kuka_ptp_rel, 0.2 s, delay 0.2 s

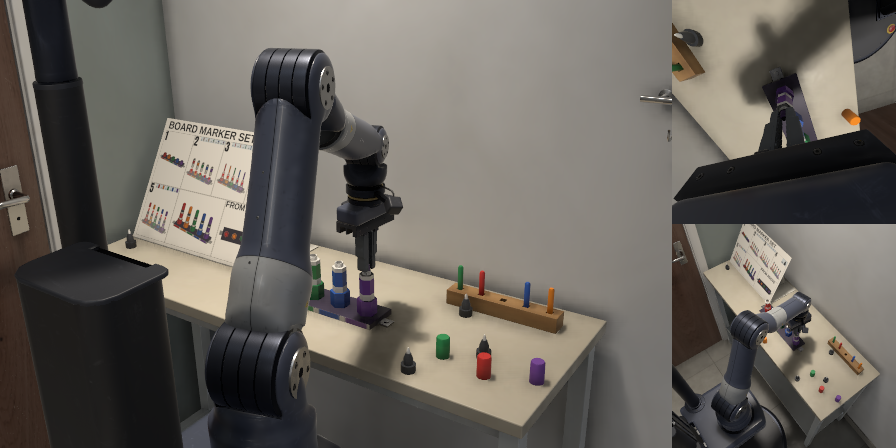R joints -16 31 82 0 67 -70, 500 131 113, -1 0 -100, -100 7 1, 9. Torso joints 455. Base. Camera -554 -592 693, 75 56 -37, 59 -81 -3

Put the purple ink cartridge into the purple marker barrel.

PTP_REL {A1 0.05, A2 0.10, A3 0.00, A4 0.00, A5 -0.10, A6 -0.05}
GRIP(24.0)
